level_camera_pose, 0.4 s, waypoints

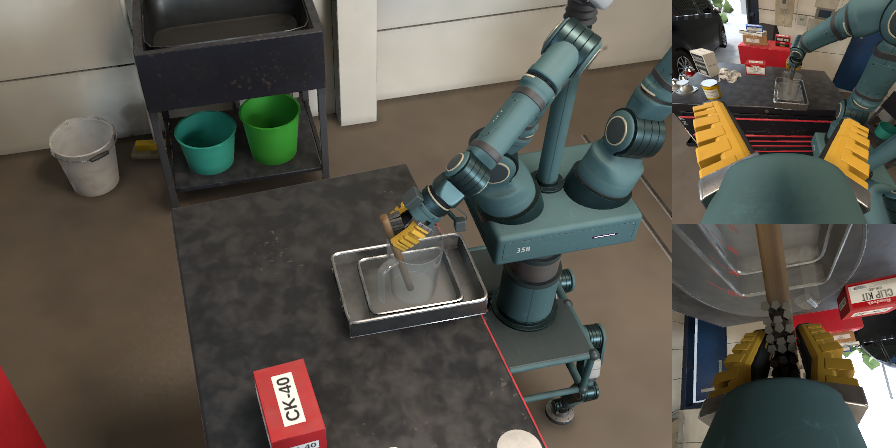R 85 1169 1141, -71 70 -14, 19 0 -98, 27. L 683 1003 1185, -97 15 -18, -17 5 98, 87. Camera 1359, -2 71 71, 100 3 0
R521792535429570486519500402027 L671751546403515482483505598087

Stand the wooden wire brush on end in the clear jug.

R521792535430570486519500402043 L671751546403515483483505598087
